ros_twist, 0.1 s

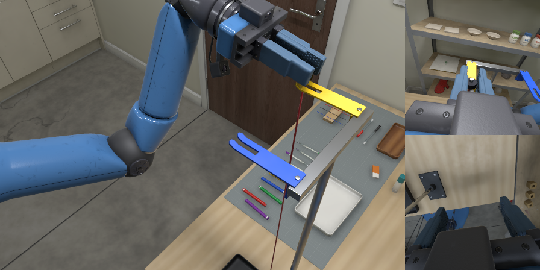R 492 -395 261, 0 0 -100, 0 -100 0, 94. L 550 -137 808, 0 -98 -17, -100 0 0, 19. Camera 187 -306 1097, 47 49 -73, 68 -73 -6

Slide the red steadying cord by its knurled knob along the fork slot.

right_twist: {linear: {x: 0.000, y: 0.000, z: 0.000}, angular: {x: 0.00, y: 0.00, z: 0.00}}
right_gripper: {position: 0.094}
left_twist: {linear: {x: -0.018, y: 0.066, z: 0.007}, angular: {x: 0.00, y: 0.00, z: 0.00}}
left_gripper: {position: 0.000}
